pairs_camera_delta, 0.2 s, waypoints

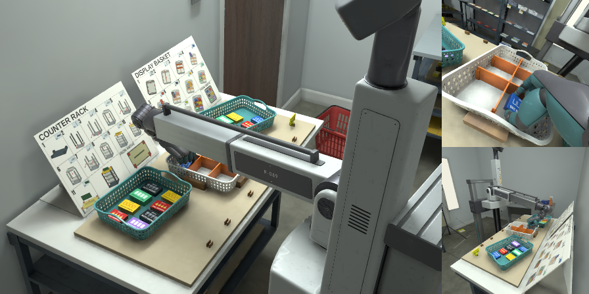R -117 46 1867, 17 65 74, 87 26 -42, 13, tips 16 24 122, 15 72 123, 7 33 70, -8 29 64, -17 31 56. Base. Camera 1139, 1 -83 -56

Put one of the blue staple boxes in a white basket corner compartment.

position x=+0 y=+1 z=+1 grip=-1 thumb thumb_x=+0 thumb_y=-1 thumb_z=+0 index index_x=+0 index_y=+1 index_z=+0 middle middle_x=+0 middle_y=+0 middle_z=+0 ring ring_x=+0 ring_y=+0 ring_z=+1 little little_x=+0 little_y=+0 little_z=+0 | base forward=+0 left=+1 turn_left=+0.0
